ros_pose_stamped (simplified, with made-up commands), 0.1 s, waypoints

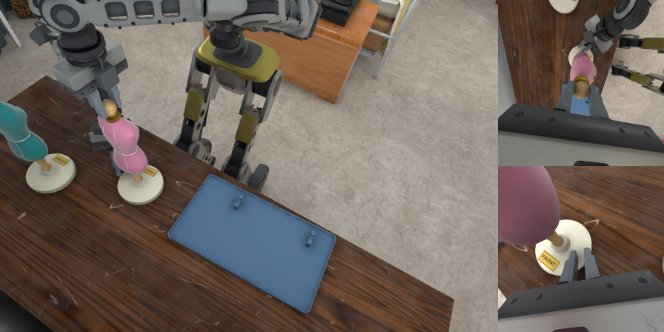R 503 -68 36, 51 46 -73, 68 -73 0, 13. L 505 -14 322, 0 0 -100, -99 15 0, 27. Base. Camera 794 389 794, -52 -17 -84, -43 90 8
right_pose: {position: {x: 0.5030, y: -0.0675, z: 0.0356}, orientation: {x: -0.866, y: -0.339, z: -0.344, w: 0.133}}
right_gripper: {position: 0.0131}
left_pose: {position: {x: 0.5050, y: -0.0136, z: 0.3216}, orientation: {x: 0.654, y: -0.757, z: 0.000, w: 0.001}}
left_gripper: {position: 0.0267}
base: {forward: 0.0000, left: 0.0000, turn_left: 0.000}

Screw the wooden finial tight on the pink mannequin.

right_pose: {position: {x: 0.5030, y: -0.0675, z: 0.0277}, orientation: {x: -0.867, y: -0.336, z: -0.343, w: 0.134}}
right_gripper: {position: 0.0133}
left_pose: {position: {x: 0.5062, y: -0.0139, z: 0.3199}, orientation: {x: 0.355, y: -0.935, z: 0.000, w: 0.001}}
left_gripper: {position: 0.0000}
base: {forward: -0.0006, left: 0.0000, turn_left: 0.000}
